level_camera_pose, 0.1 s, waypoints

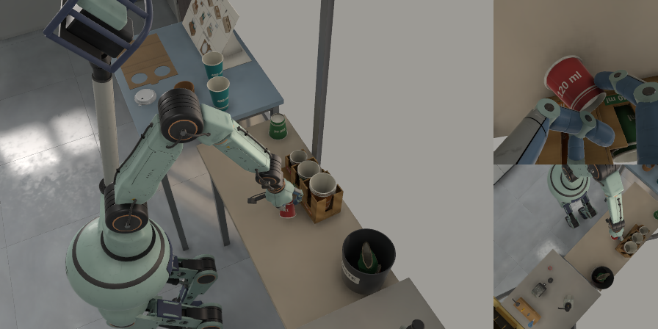R 47 1371 940, 21 96 16, 24 -21 95, 45, tips 0 29 103, 27 16 146, -27 16 145. Base. Camera 1437, -5 77 63, 100 6 0
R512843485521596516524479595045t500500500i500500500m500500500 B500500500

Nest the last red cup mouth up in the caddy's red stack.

R512842485518598501519495598030i496499498m504499499
